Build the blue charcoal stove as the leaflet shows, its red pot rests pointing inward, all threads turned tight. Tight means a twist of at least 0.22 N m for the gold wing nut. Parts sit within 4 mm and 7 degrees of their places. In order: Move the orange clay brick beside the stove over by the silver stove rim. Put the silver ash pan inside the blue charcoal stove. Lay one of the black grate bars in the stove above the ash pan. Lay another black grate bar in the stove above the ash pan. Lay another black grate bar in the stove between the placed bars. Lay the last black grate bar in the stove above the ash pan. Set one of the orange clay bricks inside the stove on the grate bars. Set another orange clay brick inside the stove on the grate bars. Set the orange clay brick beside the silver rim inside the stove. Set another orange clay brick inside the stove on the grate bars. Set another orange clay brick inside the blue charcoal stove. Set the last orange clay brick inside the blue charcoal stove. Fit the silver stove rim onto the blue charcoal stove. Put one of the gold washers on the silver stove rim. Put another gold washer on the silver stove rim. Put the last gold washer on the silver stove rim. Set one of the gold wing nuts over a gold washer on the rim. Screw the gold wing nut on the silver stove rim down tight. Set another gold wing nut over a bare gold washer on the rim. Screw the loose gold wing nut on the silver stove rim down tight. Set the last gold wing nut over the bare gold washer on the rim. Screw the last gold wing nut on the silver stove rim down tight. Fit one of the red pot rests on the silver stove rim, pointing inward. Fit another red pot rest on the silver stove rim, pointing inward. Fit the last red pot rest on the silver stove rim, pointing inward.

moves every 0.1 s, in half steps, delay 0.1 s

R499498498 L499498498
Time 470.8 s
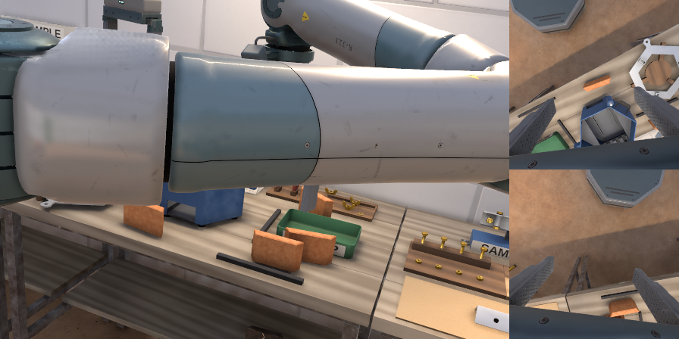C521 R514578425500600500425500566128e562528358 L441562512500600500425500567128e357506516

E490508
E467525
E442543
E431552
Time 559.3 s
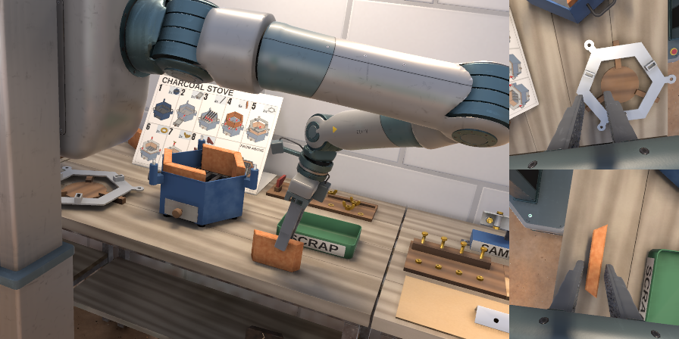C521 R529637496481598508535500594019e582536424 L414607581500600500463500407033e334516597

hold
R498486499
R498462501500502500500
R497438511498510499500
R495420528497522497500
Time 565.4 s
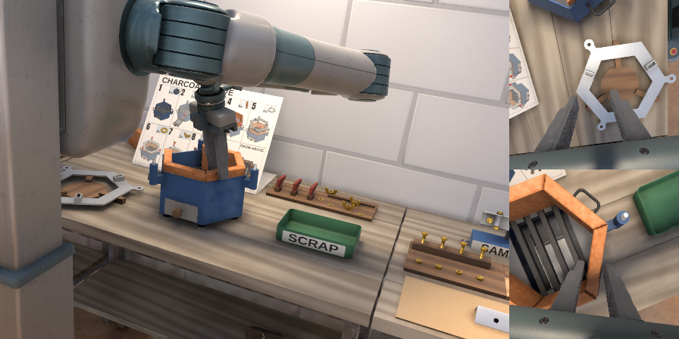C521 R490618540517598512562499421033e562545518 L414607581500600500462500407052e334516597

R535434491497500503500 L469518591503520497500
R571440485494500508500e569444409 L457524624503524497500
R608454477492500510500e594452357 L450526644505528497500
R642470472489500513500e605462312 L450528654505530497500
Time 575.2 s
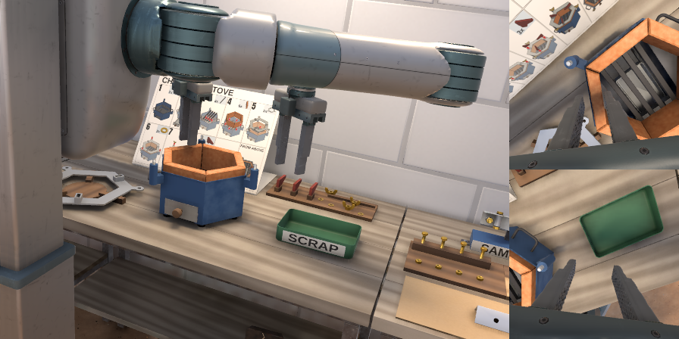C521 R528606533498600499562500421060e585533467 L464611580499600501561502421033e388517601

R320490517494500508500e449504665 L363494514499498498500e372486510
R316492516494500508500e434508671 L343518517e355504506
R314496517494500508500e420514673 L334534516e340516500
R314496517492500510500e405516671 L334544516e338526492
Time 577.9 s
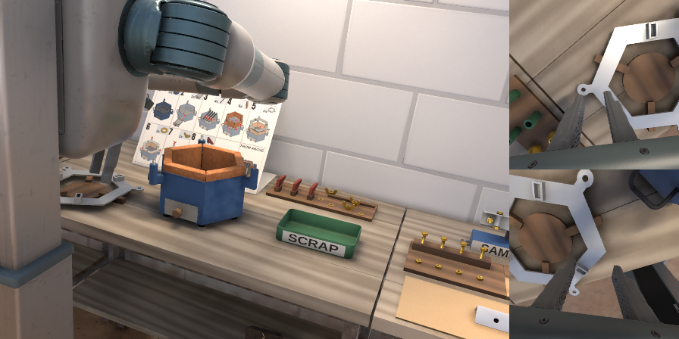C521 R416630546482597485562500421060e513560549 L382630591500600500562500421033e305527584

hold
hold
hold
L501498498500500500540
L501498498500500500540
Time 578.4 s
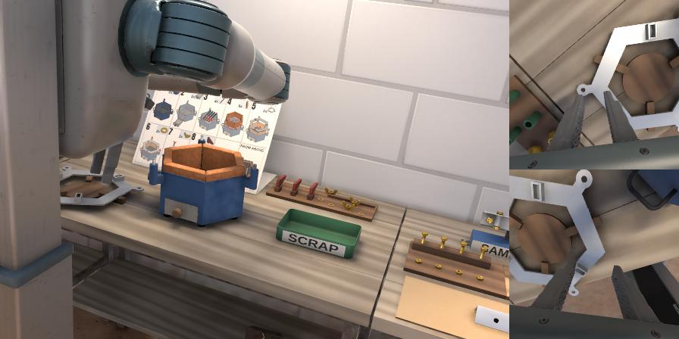C521 R417630546482597485562500421060e513560549 L382630591500600500562500421033e305527584

L501498498500500500540
L501498498500500500523
hold
hold
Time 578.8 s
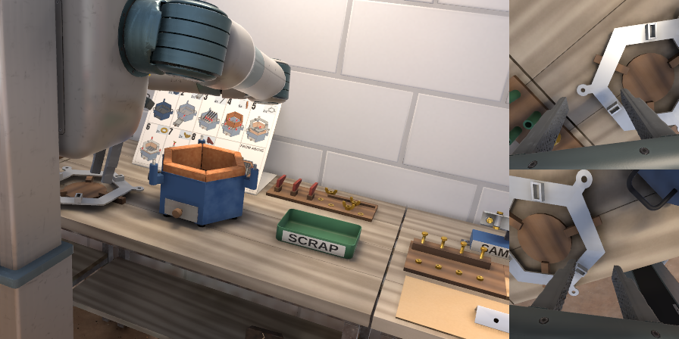C521 R417630546482597485562500421060e513560549 L382630591500600500562500421086e305527584

R501502498 L501502498
R499524498 L501522496
R499550498501500502500 L501550496
R499578496 L499576496
R499590498 L499592498e525544516
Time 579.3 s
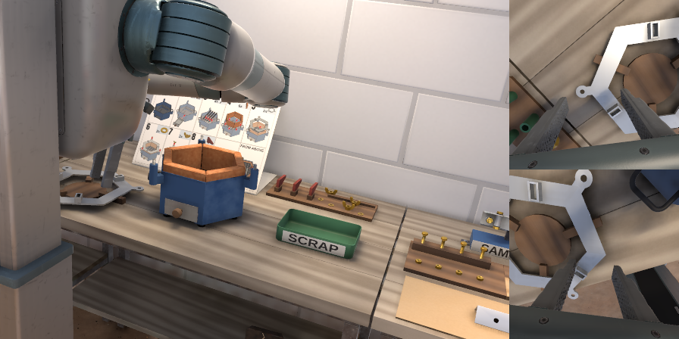C521 R416635546481597485562500421060e513562549 L382635591500600500562500421086e306528584

R499584498 L499584498502502499500e525542514
R499564498 L501564498e517540508
R501540496 L501538496e507530502
L501516498e502520499
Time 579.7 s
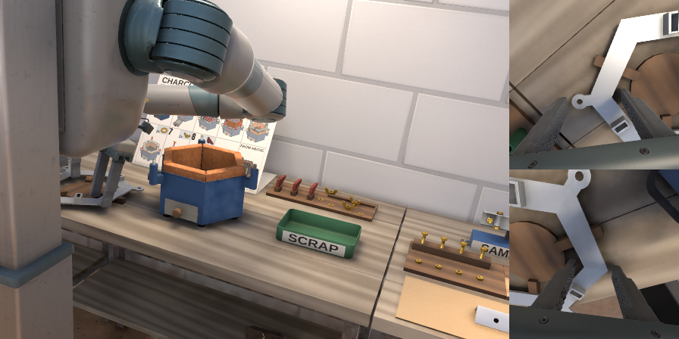C521 R416647546481597485562500421060e512570546 L382647591500600500561500421086e309535586

hold
hold
hold
hold
R501498498500500500460 L501498498500500500460
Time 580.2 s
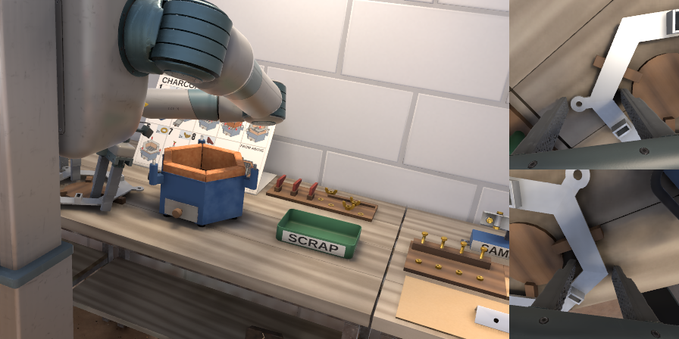C521 R416649546481597485562500421060e512571545 L382649591500600500561500421086e309537586

R501498498500500500460 L501498498500500500460
R501498498500500500460 L501498498500500500460
R501498498500500500490 L501498498500500500490
R501486498500500500490 L501486498500500500490
R501464498500500500490 L501466498500500500490
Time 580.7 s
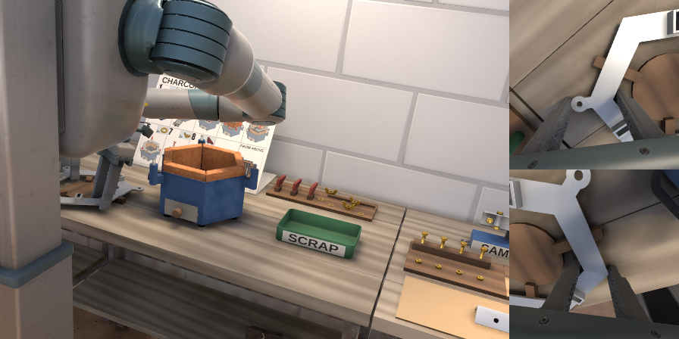C521 R416649546481597485562500421045e512571545 L382649591500600500561500421072e309537586

R503432497 L506432498
R509398495500502500500e515438519 L512398499500502500500
R515376494501504502500e524424518 L522376498500504500500
R523364494501504502500 L531364498500504500500
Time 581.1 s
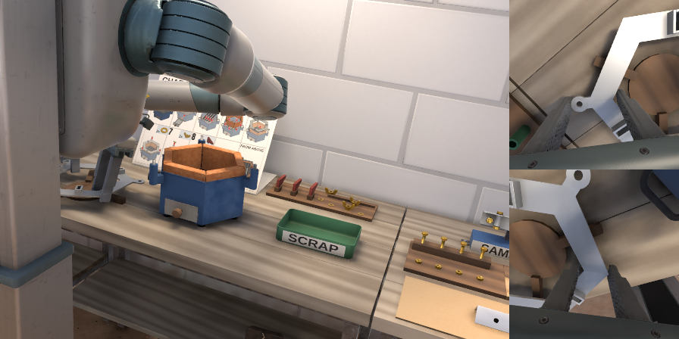C521 R417639546481597485561500421045e514564547 L383639591500600500561500421072e307532585

R533364491501506502500 L543362499500506500500e519432509
R544368488501510502500 L560366498500510500500e536432519
R560382486501514502500 L582382498500514500500e565434534
R582404480500518500500 L612404499500518500500e594444549
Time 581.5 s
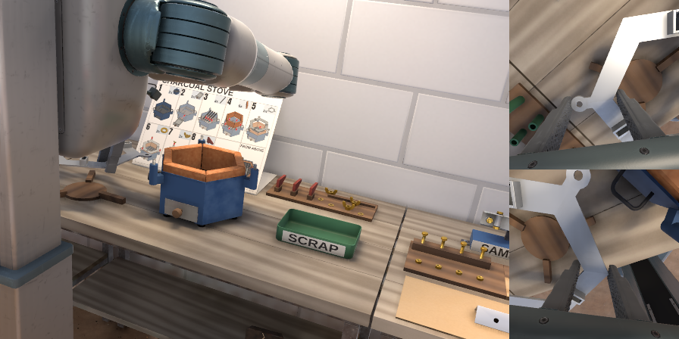C521 R421621545480597486559500419045e519554549 L388621591500600500558500419072e309524586

R600426477500522500500 L635428501500522500500e626454559
R610444477500524500500 L651444501502524499500e645462560
R615460475500526500500 L661460498502526499500e658472557
R617472475500526500500 L665472497502526499500e664482549
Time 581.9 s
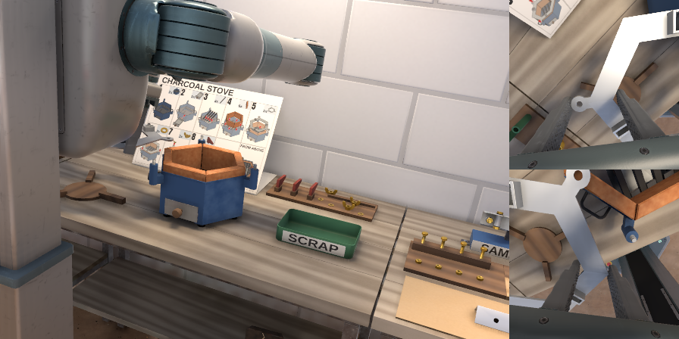C521 R434608542479597488550500413045e533545543 L407608591500600499550500413072e326515594

R617484475498526501500 L667484496502528499500e666492540
R618488476498526501500 L669490496502528499500e672502530
R618492478498526501500 L669494496501528498500e671508520
R618496478500526500500 L671496495501528498500e670512510
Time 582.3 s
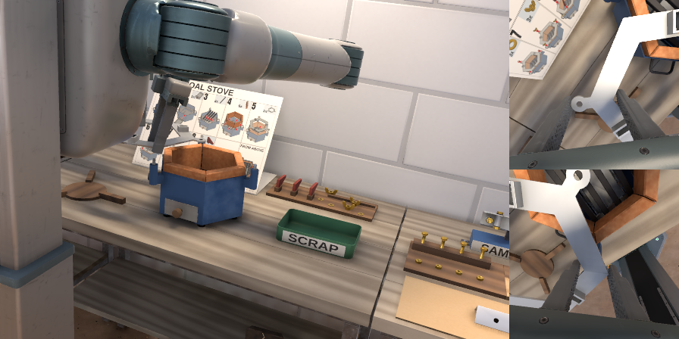C521 R453605539477597492537501407045e551543530 L432605591499600499537500407072e352513601

R617500479500526500500 L668500494501528498500e666516501
R613502480500526500500 L664502493503528497500e661520492
R599504482500524500500 L645504492503524497500e637518486
R579510485498518499500 L614510492503518497500e612522484
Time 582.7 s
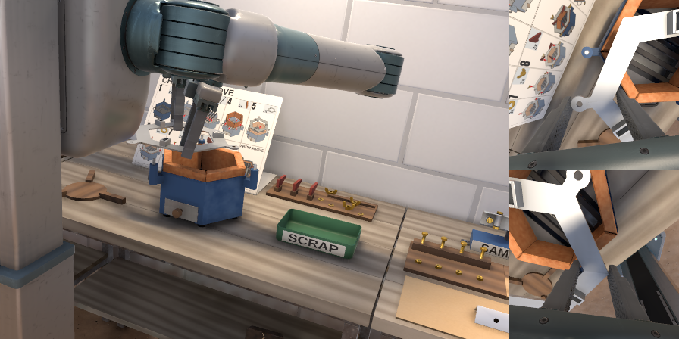C521 R471605536476597495523501403045e567542512 L459605591499600499523499403072e378515602

R551510490498512499500 L576512496503514497500e577522487
R526506495 L541508497e544516492
Le520510497
hold
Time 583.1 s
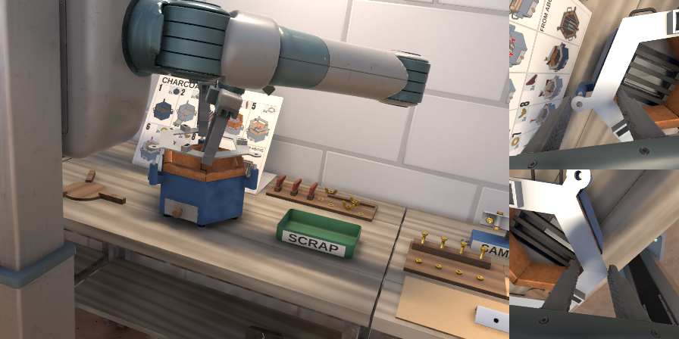C521 R482607534476597498514501401045e574542499 L475607589499600499514499401072e393518600

R496498501498500501500
hold
hold
R496506501500500500500 L494506502
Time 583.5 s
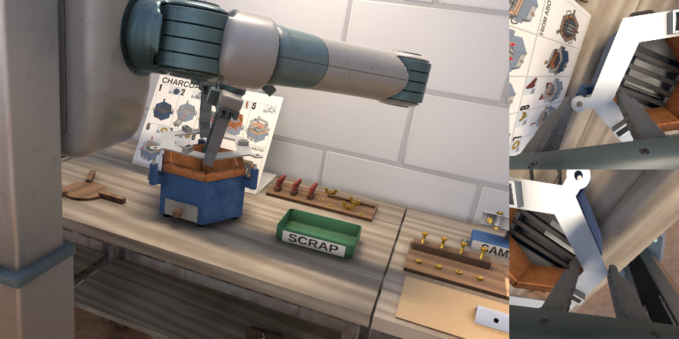C521 R482607534476597498514501401045e574542499 L475607589500600499514499401072e393518600

R494516502499500498500 L492516502501500498500
R492524502 L490522501
R492524502501500498500 L490522501
R494516502 L492514500
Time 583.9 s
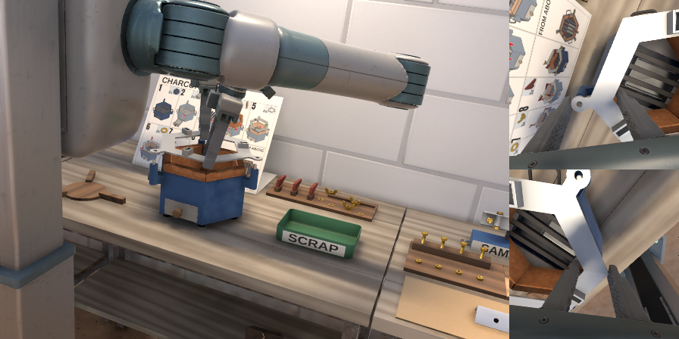C521 R482610534477597498514501401045e574543499 L475610590500600499514499401072e393519600

hold
hold
hold
L496498499500500500500
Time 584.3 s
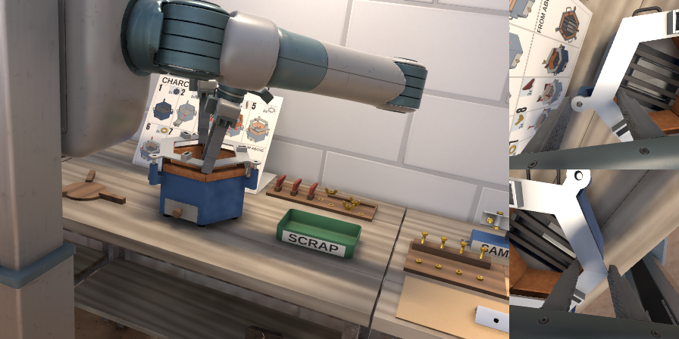C521 R482612534477597499514502401045e574545500 L474612590501600500514500401072e393521600

hold
R498496499
hold
R497498497 L497498497
R497502497 L497504497
R497508497 L497508497
R498512499 L497514497
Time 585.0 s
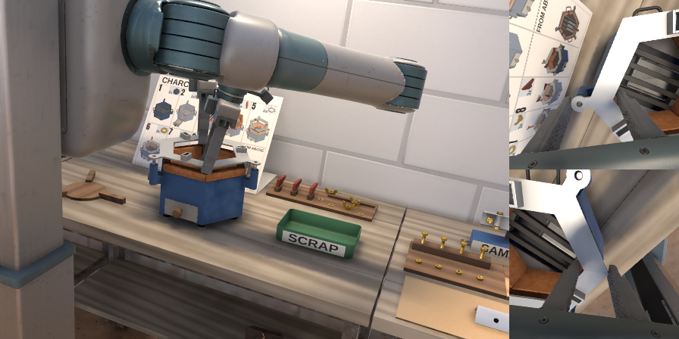C521 R482613534477597498514502401045e573545500 L474612590501600500514500401072e392521600

R498516499 L498516499
R498514499 L498516499
R498512499 L498512499
R498506499 L496508499
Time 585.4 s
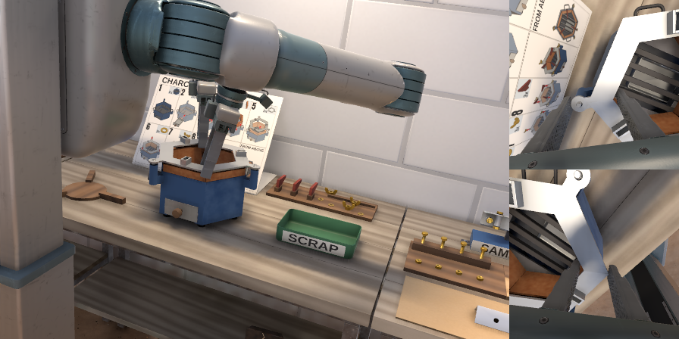C521 R482616534477597498514502401045e573548499 L474616590501600500514500401072e393523600

hold
hold
L496500499
hold
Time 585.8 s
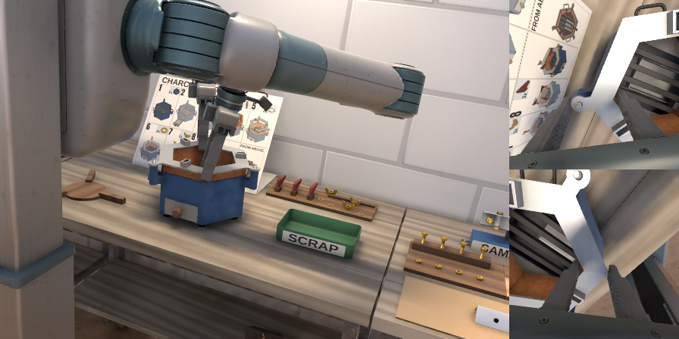C521 R482617534478597499514502401045e573548499 L474616590501600500514500401072e393524600

hold
R496502499500500500510 L496502499500500500510
hold
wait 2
R498484499 L498484499
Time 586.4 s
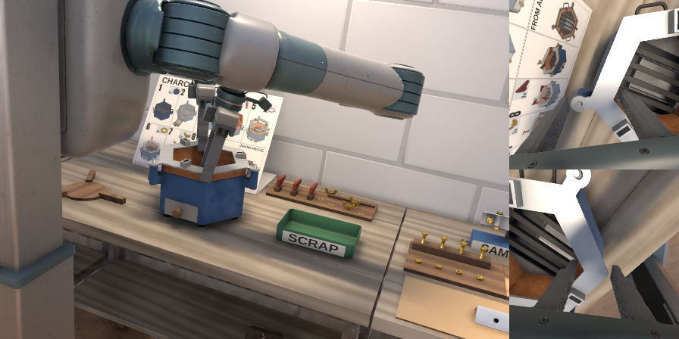C521 R481617534478597498514502401055e573548499 L474617590501600500514500401082e393524600

R499460498 L498462499
R505440503500496500500 L491440496e487458499
R514428507502488499500 L476426494
R532436518505474497500e514448490 L447430489
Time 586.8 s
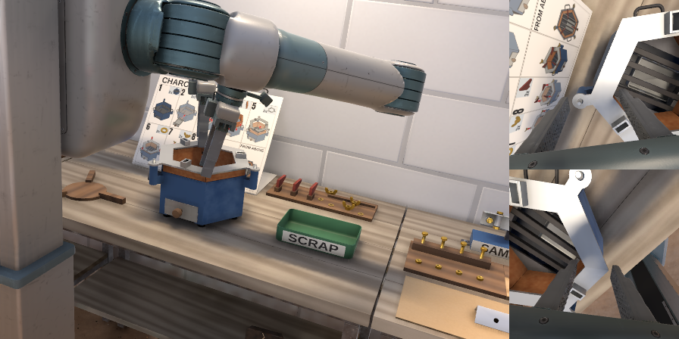C521 R482613534477597499514502401055e573546500 L474613590501600500514500401082e392521600

R556452531509458495500 L411450485
R580472545513440494500 L374474478
R602484555515424494500 L346492475
R617492564517414493500 L333502471
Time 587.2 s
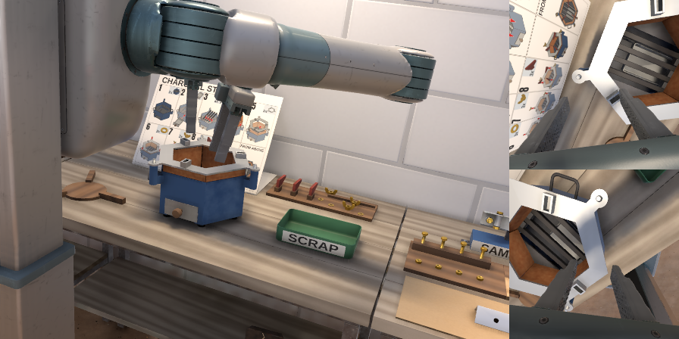C521 R489605538479598498533505406055e576539497 L463604588501600500514500401082e381514601

R623496566518408491500 L326508470
R626504568518406491500 L326512470499500502500e341502487
R628516567516406491500e508494477 L333514471e349504479
R626532568516406490500 L352512474
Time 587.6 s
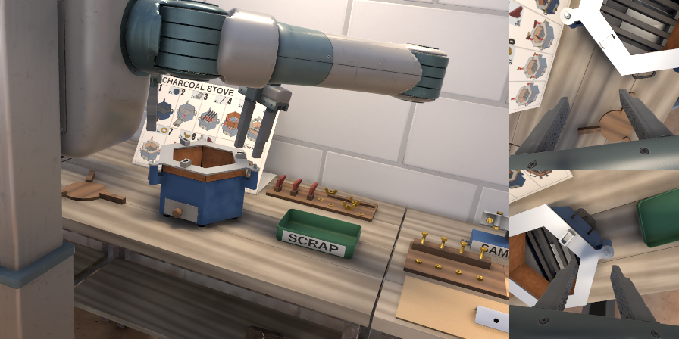C521 R508604549484599498572511432055e579537490 L437605584501600500514500401082e356514602

R626550568514406490500 L382510478
R625564566514408490500 L419506485
R625574566512408491500 L456504489
R625578566510408491500 L480500495501500502500
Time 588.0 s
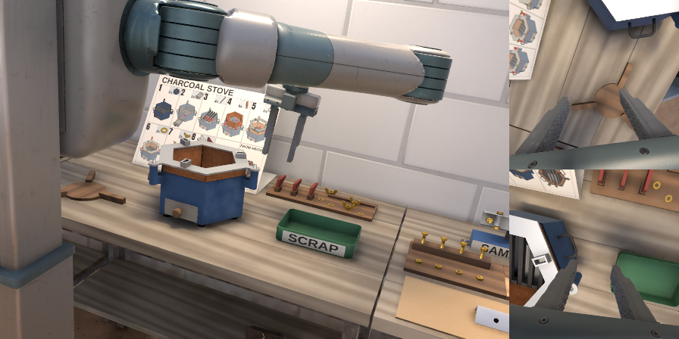C521 R530612560489599499598511482055e579539488 L416607581501600500514500401082e335515598

R625578566510408489500
R623578564510408489500
R623578564508408490500
R616574562508412490500e478522547
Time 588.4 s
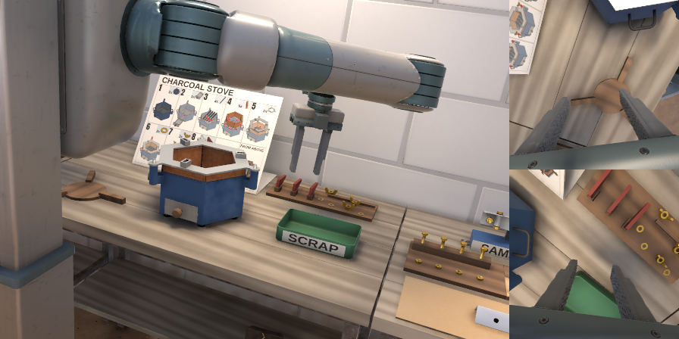C521 R547622569493600499597507525055e578542490 L415607581500600500514500401082e335515597

R606568556506420490500e476520548
R590556548506432490500e476522548
R568544538504448493500
R544530525502464493500
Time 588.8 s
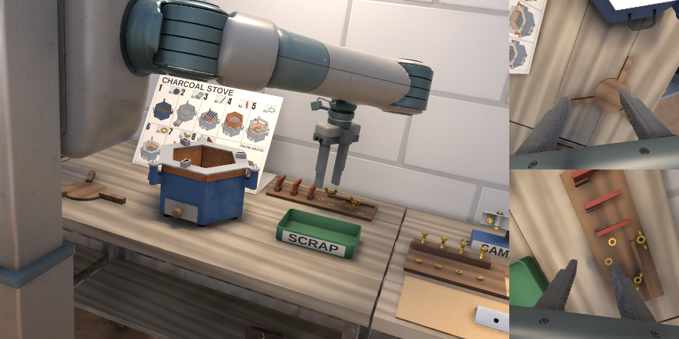C521 R566634579498600499574502567055e574547497 L415607581500600500514500401082e335515597

hold
hold
hold
hold
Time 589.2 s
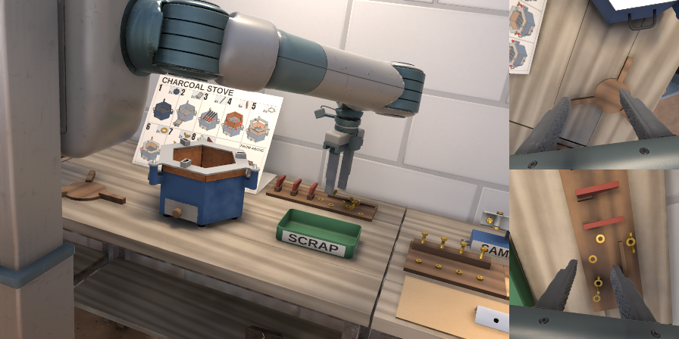C521 R570638582500600500566500575055e573548499 L415607581500600500514500401082e335515597

R499498498
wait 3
R496496499 L498500499
hold
L496500499
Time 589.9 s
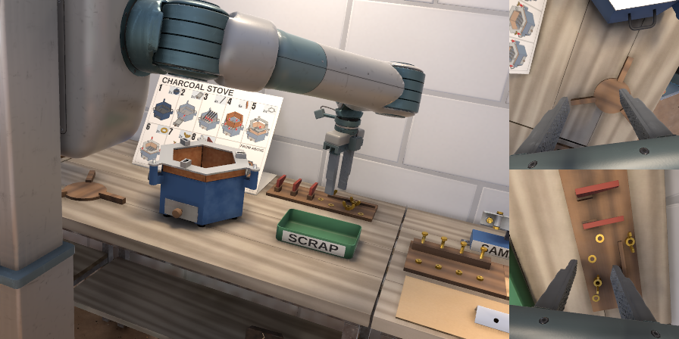C521 R570638582500600500566500575055e573548499 L415607581500600500514500401082e335515597

hold
hold
hold
hold
R495514497501500502469 L499498498
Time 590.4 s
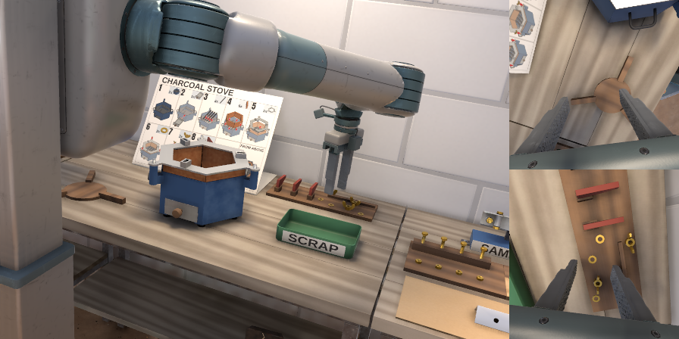C521 R570637582500600500566500575055e573548499 L414607581500600500514500401082e334515597

R493530496
R493548496
R493554498
R496550499
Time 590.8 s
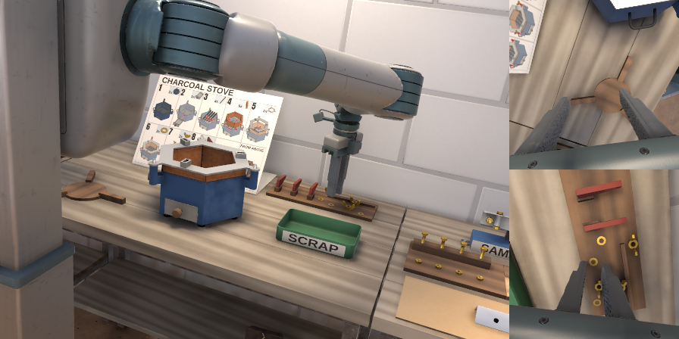C521 R570641582500600500566500575024e573550499 L414607581500600500514500401082e335515597

R498538499
R498522499
hold
R499502498
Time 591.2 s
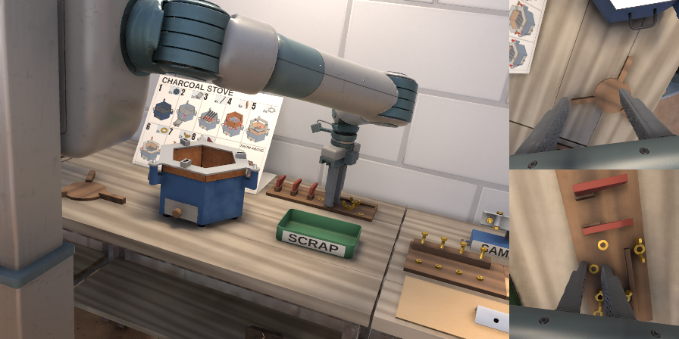C521 R569649582499600500566501575024e571553501 L414607581500600500514500401082e335515597

hold
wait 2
R499500498500500500476
hold
hold
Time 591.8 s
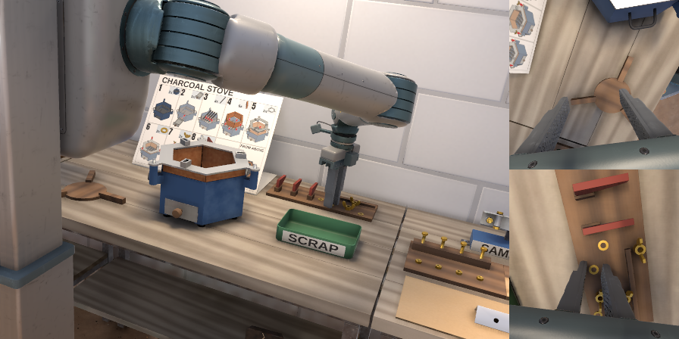C521 R569649582500600500566500575014e571553501 L414607581500600500514500401082e335515597

hold
R497496497
R497478497
R492454494
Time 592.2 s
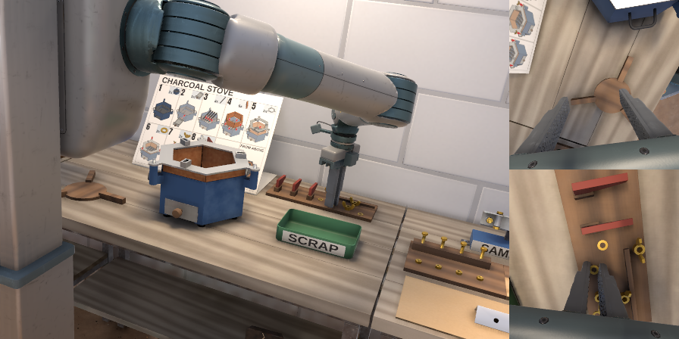C521 R569649582500600500566500575014e571553501 L414607581500600500514500401082e335515597

R475428484
R450412470
R420408451
R400408438
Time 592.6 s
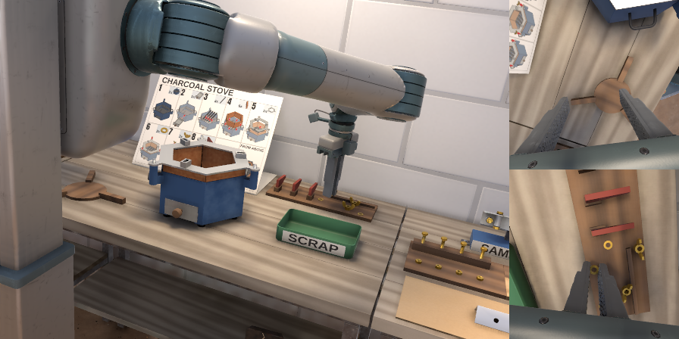C521 R563637578500600501566500575014e575547496 L414607581500600500514500401082e335515597

R383410428
R378410423e517458473
R373410420
R372412418498502501500
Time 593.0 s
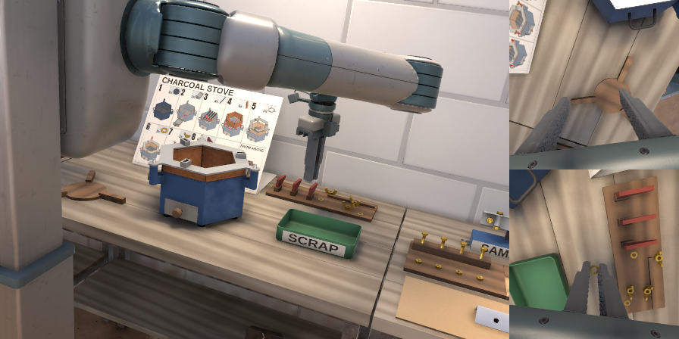C521 R548625569500600501566499575014e578543491 L414607581500600500514500401082e335515597

R372412418
R373414420
R378422423
R383432426
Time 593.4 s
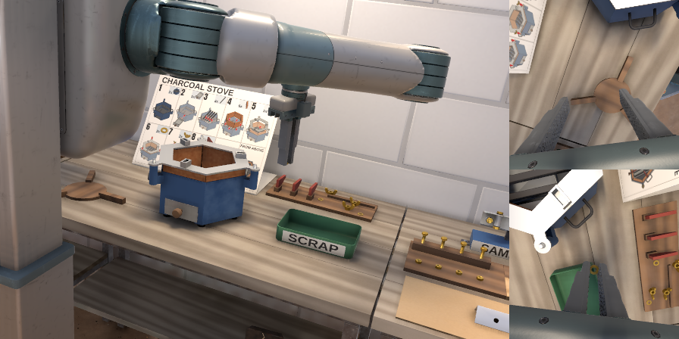C521 R526610556501600501567499575014e579536489 L414607581500600500514500401082e335515597

R403448439
R425462452e487480530
R452478469
hold
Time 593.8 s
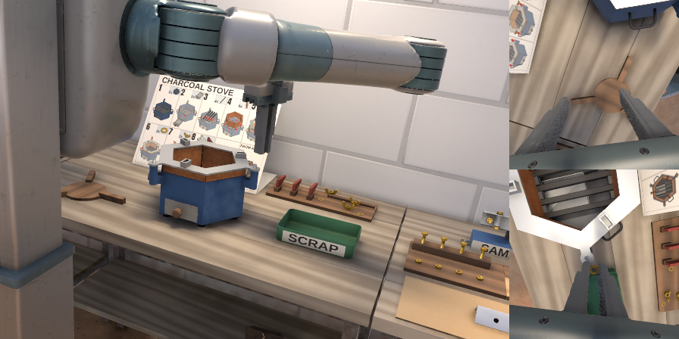C521 R514603548501600501567499575014e578534492 L414607581500600500514500401082e335515597

hold
hold
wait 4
R498498501
hold
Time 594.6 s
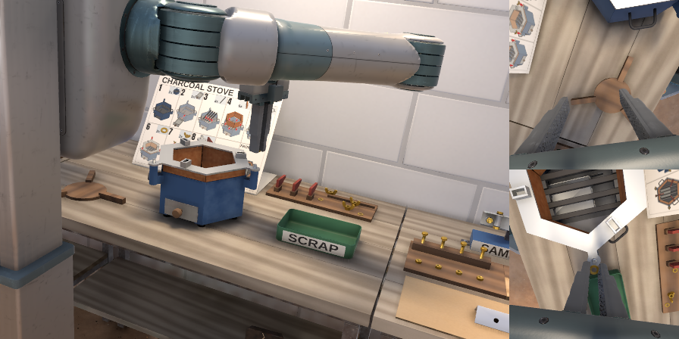C521 R512602547500600500567500575014e578532494 L414607581500600500514500401082e335515597

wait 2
R498516499
R498532499
R498546499
R499546498
